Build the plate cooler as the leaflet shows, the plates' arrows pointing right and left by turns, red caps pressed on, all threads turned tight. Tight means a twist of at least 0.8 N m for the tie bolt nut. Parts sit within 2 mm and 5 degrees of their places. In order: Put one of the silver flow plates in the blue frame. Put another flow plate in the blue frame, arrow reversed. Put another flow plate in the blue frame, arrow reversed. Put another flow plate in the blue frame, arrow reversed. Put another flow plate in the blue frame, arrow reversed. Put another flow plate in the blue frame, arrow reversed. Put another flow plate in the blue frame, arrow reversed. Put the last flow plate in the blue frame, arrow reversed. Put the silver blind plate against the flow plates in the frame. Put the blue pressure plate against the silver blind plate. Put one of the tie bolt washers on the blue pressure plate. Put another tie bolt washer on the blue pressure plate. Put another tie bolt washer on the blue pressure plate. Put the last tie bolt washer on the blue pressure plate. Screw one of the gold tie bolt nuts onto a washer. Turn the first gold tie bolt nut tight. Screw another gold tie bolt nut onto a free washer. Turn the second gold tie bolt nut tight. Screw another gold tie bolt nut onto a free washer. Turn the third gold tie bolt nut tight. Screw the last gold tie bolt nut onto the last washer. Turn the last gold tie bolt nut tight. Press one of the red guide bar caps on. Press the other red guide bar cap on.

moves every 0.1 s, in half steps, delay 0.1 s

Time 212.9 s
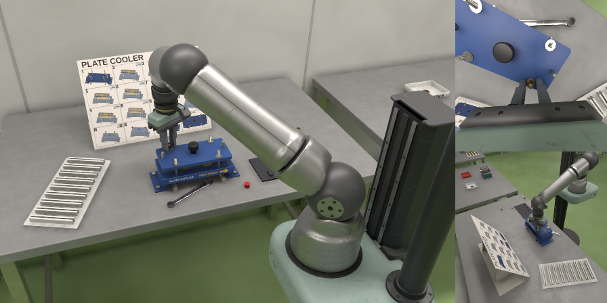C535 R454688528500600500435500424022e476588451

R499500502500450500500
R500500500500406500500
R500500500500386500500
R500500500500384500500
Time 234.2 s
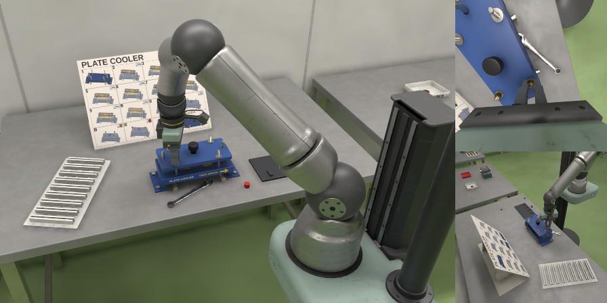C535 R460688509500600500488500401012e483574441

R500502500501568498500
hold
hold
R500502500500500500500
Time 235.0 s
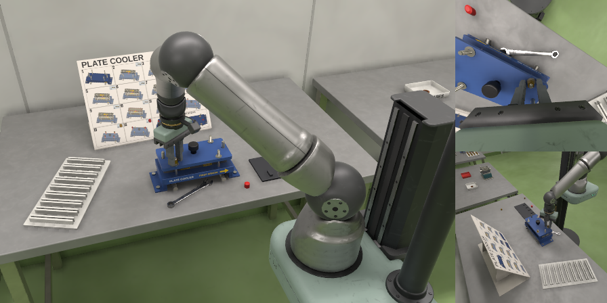C535 R460688509500600500440500420022e478577437

R500500500500492500500
R500500500500450500500
R500500500500406500500
R500500500498386499500
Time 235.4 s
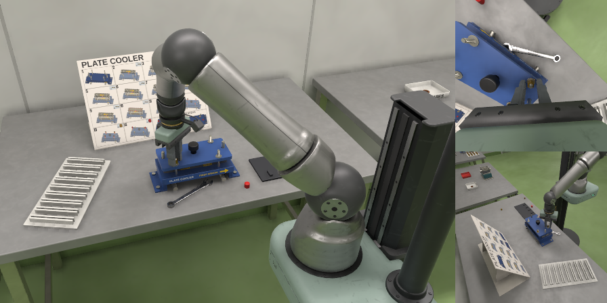C535 R460688509500600500463500407022e480576438

R498498499498382499500
R500498500499384502500
R501500498499384502500
R500500500500384500500
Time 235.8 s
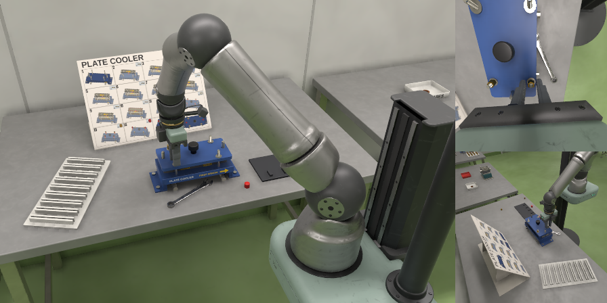C535 R460688509500600500549500413022e486571444

R500500500500384500500
R500500500500384500500
R503500499498384499500
R500500500498382499500
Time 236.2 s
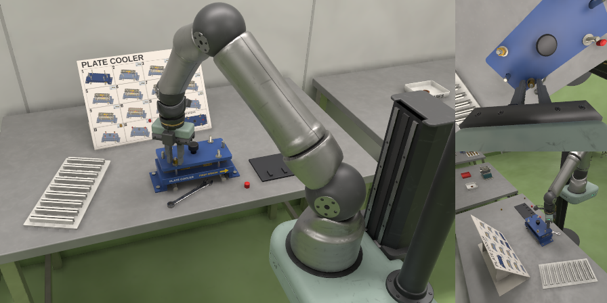C535 R460688509500600500599500484022e493568450

R500498500499382502500
R500500500499384502500
R502500501500384500500
R500500500500384500500
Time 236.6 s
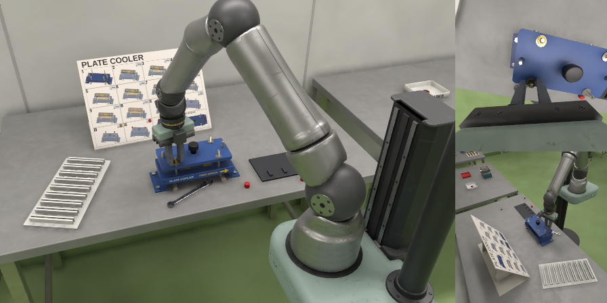C535 R460688509500600500574500567022e500566457

R500500500500384500500
R500500500500384500500
R500500500500384500500
R500500500498384499500
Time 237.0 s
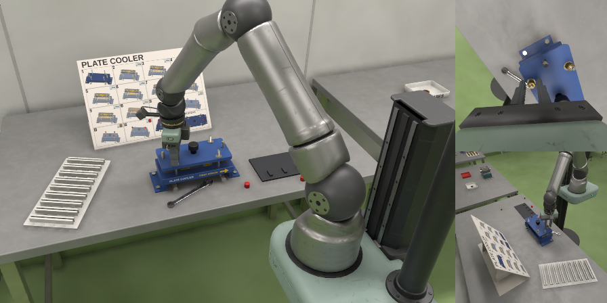C535 R460688509500600500493500600022e506566463

R500500500498384499500e533504536
R500500500499384502500
R502500501499384502500
R500500500500384500500
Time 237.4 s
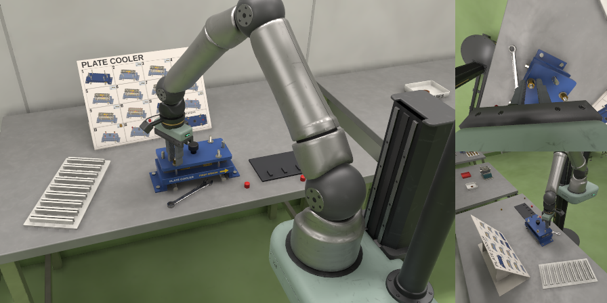C535 R461688509500600500418500557022e513566470

R500500500500384500500
R500500500500384500500
R500500500499382502500
R500500500499384502500
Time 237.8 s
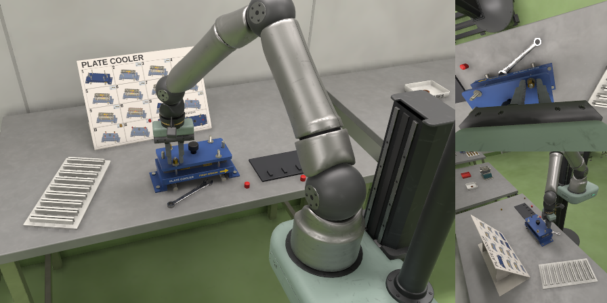C535 R460687509500600500404500471022e519568476

R500500500500392500500
R500500500500434500500
R500500500500478500500
R500500500
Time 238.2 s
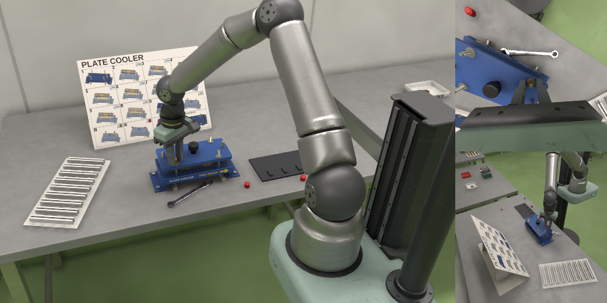C535 R461687509500600500440500420022e525571482

hold
R500500500500500500478
R500500500
hold
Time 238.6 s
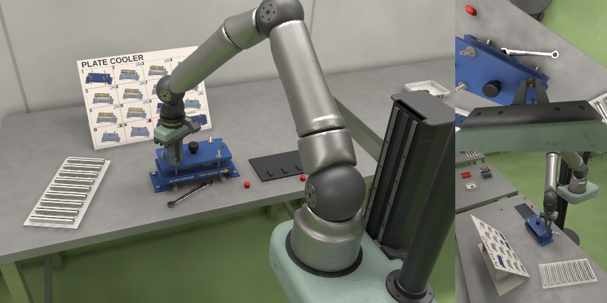C535 R461687509500600500440500420012e525571482

hold
R500500500500508500500
R498500499500550500500
R498500499500594500500
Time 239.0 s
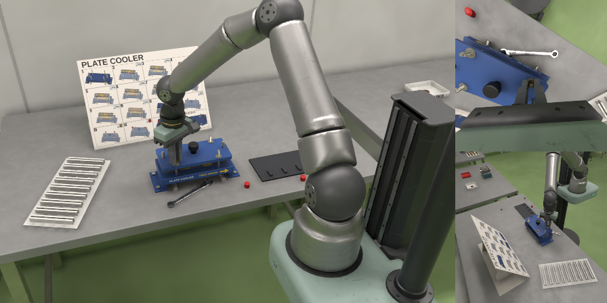C535 R461687509500600500434500425012e525571482

R498500499500614500500
R500500500500616500500
R500500500500616500500
R500500500501618498500
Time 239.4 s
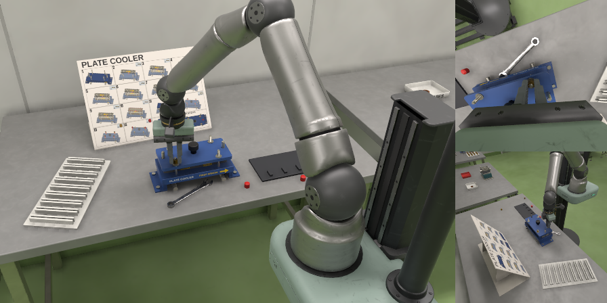C535 R460688509500600500400500501012e519568476

R500500500501618498500
R500500500500616500500
R500500500500616500500
R500500500501616498500
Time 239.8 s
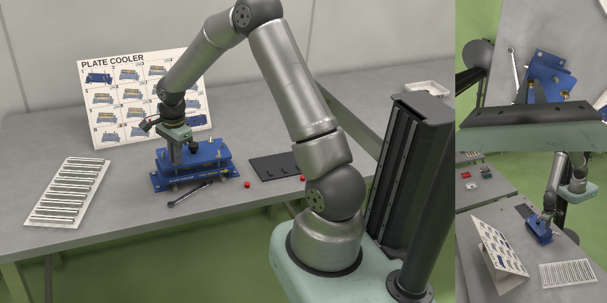C535 R460688509500600500439500579012e512566469

R500500500501616498500
R500500500500616500500
R500500500500616500500
R500500500500616500500e474504477
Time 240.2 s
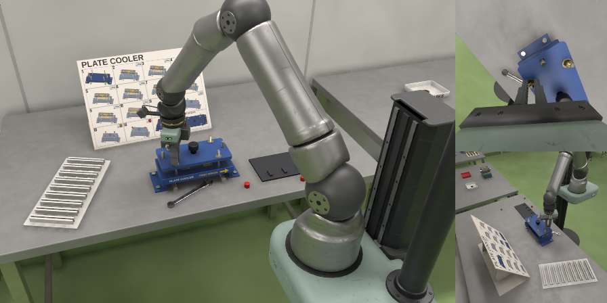C535 R460688509500600500523500597012e505566463

R500500500500616500500
R500500500500616500500
R500500500501616498500
R500500500500618500500
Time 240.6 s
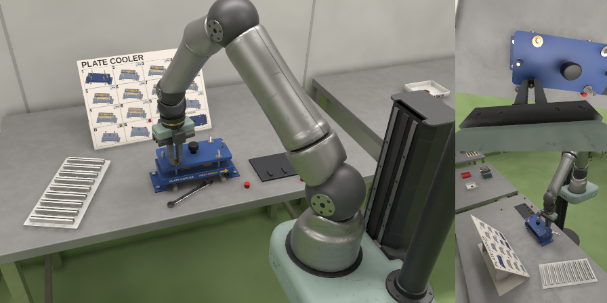C535 R460688509500600500590500543012e499566457

R500500500500618500500
R500500500500616500500
R500500500500616500500
R500500500500616500500
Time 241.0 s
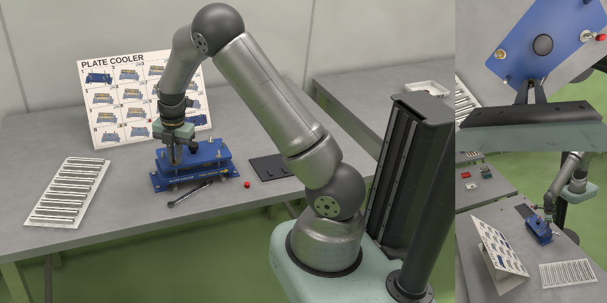C535 R461688509500600500590500456012e493568450

R498500499500616500500
R498500499500616500500
R498500499500616500500
R498500499500616500500
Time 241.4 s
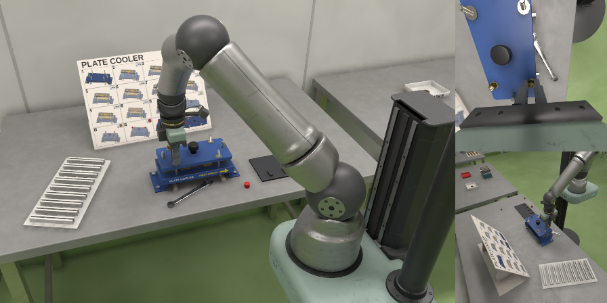C535 R461688509500600500521500402012e486572444

R498500499500616500500
R498500499500608500500
R498500499500566500500
R498500499500524500500
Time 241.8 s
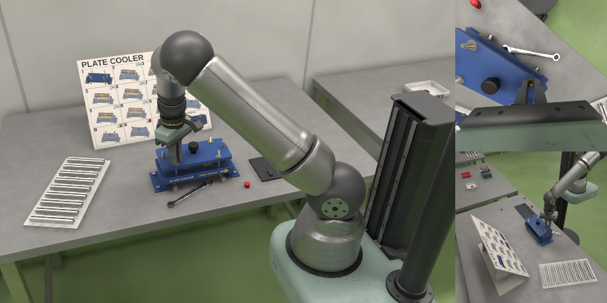C535 R461688509500600500443500418012e479577437

hold
hold
R498500499500498500510
hold
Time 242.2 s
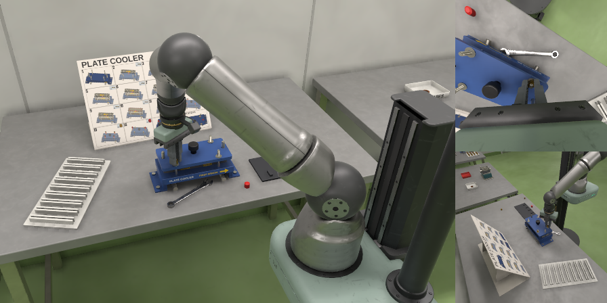C535 R461688509500600500439500421012e478578437

hold
hold
R502502501500490500500
R502502501500450500500
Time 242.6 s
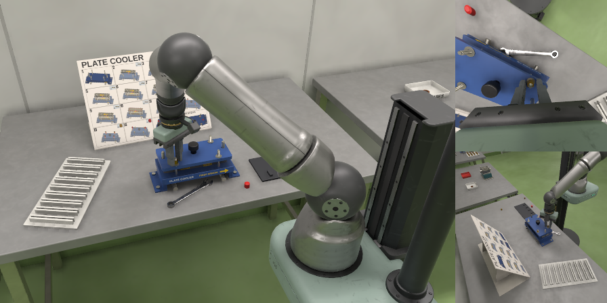C535 R460688509500600500440500420022e478578437

R502500501500406500500
R502498501498386499500
R500500500498384499500
R500500500500382500500
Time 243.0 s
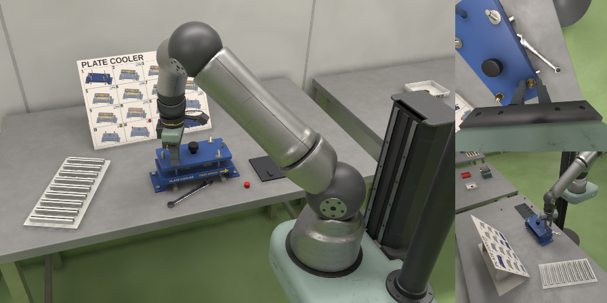C535 R460688509500600500506500400022e482574441

R500500500499382502500e538478534
R500500500499384502500
R500500500500384500500
R498500499500384500500
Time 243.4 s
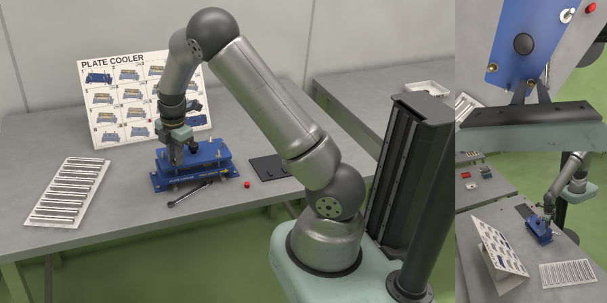C535 R460688509500600500582500443022e490569448

R500500500498384499500
R501498503500384500500
R500500500500384500500
R501502498498384499500
